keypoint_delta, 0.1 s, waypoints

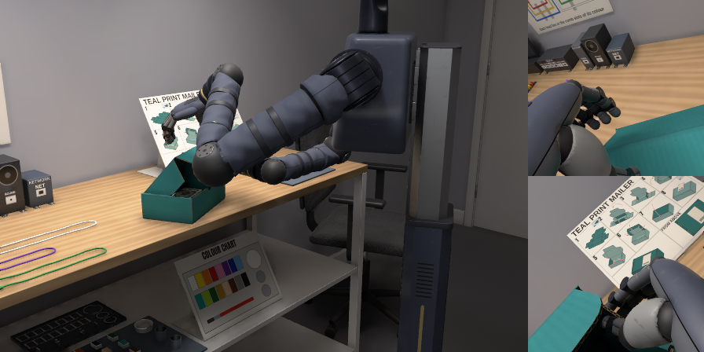R -167 434 1683, -99 10 5, 4 -15 99, 0, tips 15 40 124, 22 54 125, 4 52 125, -12 50 121, -28 50 109. L -210 337 1526, -11 96 24, 98 14 -11, 62, tips 15 -9 125, 21 -86 125, 4 -85 125, -13 -85 122, -28 -88 109. Base. Camera 1418, 0 28 96, 100 1 0

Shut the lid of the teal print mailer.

R499500500500506494500505503t498513495i498489496m501494497r500500500l500500500 L504505532520501470512512485i500499500r500500500l500500500 B500500500
